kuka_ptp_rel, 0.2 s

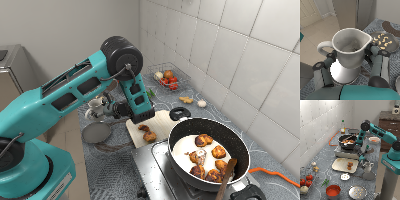R joints 42 58 116 -64 37 -11, 388 -18 142, 5 91 -41, 100 -6 0, 59, tips 0 -35 122, 19 35 123, 0 39 123, -19 40 123. Camera -100 -460 680, 75 27 -61, 36 -93 3

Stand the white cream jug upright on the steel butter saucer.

PTP_REL {A1 -0.87, A2 3.05, A3 -1.45, A4 2.91, A5 4.04, A6 -5.34}
GRIP(44.9)
